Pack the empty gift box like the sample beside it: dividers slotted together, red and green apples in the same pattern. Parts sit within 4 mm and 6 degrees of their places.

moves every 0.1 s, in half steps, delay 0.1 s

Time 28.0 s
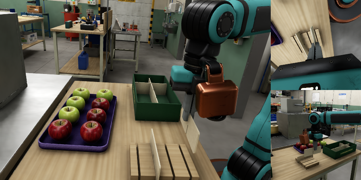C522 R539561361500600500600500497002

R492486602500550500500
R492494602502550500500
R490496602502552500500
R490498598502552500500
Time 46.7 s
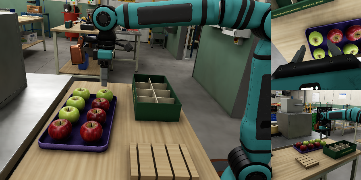C522 R477569433500600500506500400073

hold
R502512500500492500500
R500526500500486500500
R500542502500482500500
R500552502500484500500
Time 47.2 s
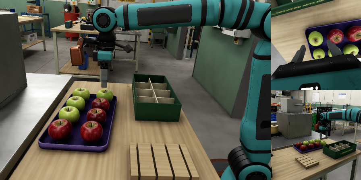C522 R476571433500600500509500400073

R502552502500488500500
R502544500
R502530498
R502514498
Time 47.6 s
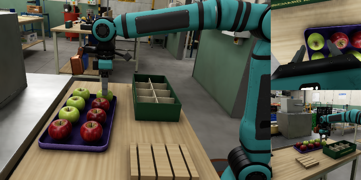C522 R476579433500600500516500401073

hold
R502498500500500500497
R502498500
R502498500500500500497
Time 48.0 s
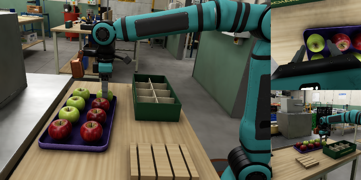C522 R476581433500600500517500401070

hold
R502498500500500500497
hold
R502498500500500500497
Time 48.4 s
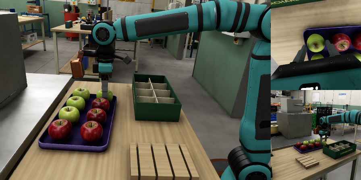C522 R476581433500600500517500401064

hold
R502498500500500500497
hold
R502498500500500500497
